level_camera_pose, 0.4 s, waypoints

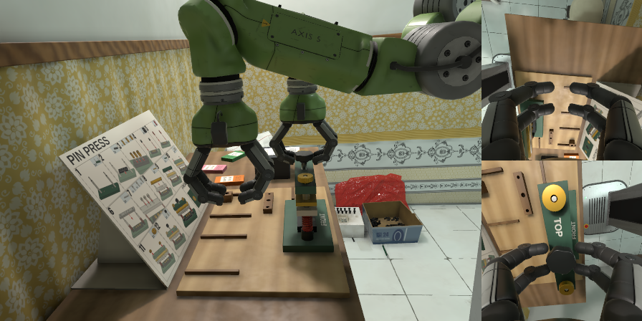R 115 255 743, 0 100 0, 97 0 -23, 36, tips 18 -26 131, 18 26 130, -18 26 131, -18 -25 131. L -32 224 505, 0 100 -1, -100 0 6, 20, tips 18 18 131, 18 -18 130, -18 -18 130, -18 18 130. Base. Camera 420, -3 31 95, 100 9 0
R529564436500600500597500477036t500500500i500500500m500500500r500500500 L492556376500600499400500506020t500500500i500500500m500500500r500500500 B500500500

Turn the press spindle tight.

R529564436500600500582500558025t500505500i500495500m500495500r500505500 Li500501500r500501500
